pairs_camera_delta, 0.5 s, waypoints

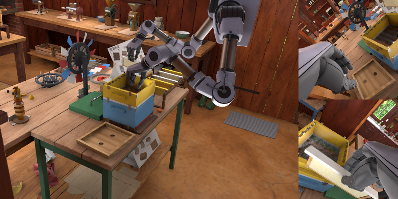R -101 -264 1830, -12 91 40, -61 25 -75, 12, tips 14 35 124, 22 62 125, 5 61 125, -12 42 56, -28 40 51. L -65 -75 1347, -15 85 51, 78 42 -46, 23, tips 15 -28 125, 22 -66 125, 5 -65 125, -11 -40 66, -27 -38 60. Base. Camera 962, 8 -89 -46

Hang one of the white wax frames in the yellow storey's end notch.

R: position x=+1 y=+1 z=+0 rotation rx=+0.0 ry=+0.0 rz=+0.1 grip=-12 thumb thumb_x=+4 thumb_y=+30 thumb_z=-14 index index_x=-1 index_y=-15 index_z=-6 middle middle_x=+0 middle_y=-16 middle_z=-8 ring ring_x=+0 ring_y=-1 ring_z=+0 little little_x=+0 little_y=+0 little_z=+0 | L: position x=+0 y=+0 z=+0 rotation rx=+0.0 ry=+0.0 rz=+0.0 thumb thumb_x=+0 thumb_y=+0 thumb_z=+0 index index_x=+0 index_y=+0 index_z=+0 middle middle_x=+0 middle_y=+0 middle_z=+0 ring ring_x=+0 ring_y=+0 ring_z=+0 little little_x=+0 little_y=+0 little_z=+0 | base forward=-76 left=-19 turn_left=+10.7
